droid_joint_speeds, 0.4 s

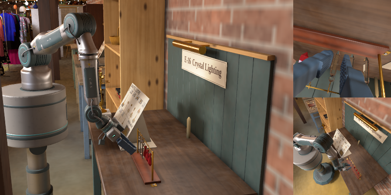R joints 69 62 114 -53 -41 5, 348 -477 82, 65 -24 -72, 35 94 1, 20. Torso joints 414. Base. Camera -264 -1781 681, 45 86 -24, 89 -46 0

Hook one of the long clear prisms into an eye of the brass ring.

[-0.15, 0.12, -0.24, 0.04, 0.09, 0.14, 0.78, 0.000, 0.000, 0.000, 0.000]
